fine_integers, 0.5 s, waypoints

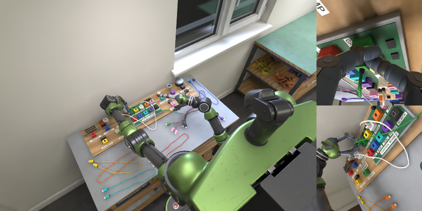R 561 -70 1025, 69 37 -62, -44 -46 -77, 126, tips 0 -75 145, 12 74 146, -12 74 146. L 766 131 862, -20 -41 -89, 89 -46 1, 0, tips 0 3 140, 12 6 140, -12 -19 148. Base. Camera -45 401 1995, 51 -33 -79, -56 -83 -2
56147,-7024,102491,-21102,9860,-6722,12610,0,-7531,14526,1152,7384,14640,-1152,7414,14645,76557,13092,86230,24191,14660,-5786,0,0,276,14008,1151,587,13975,-1152,-1945,14831,0,0,0

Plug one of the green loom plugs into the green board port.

56187,-7044,102461,-21108,9864,-6710,12610,0,-7511,14512,1151,7377,14647,-1152,7361,14660,76392,13205,85230,24556,15141,-5773,0,0,-2452,12064,1151,2001,13061,-1152,1902,12868,1,-70,0
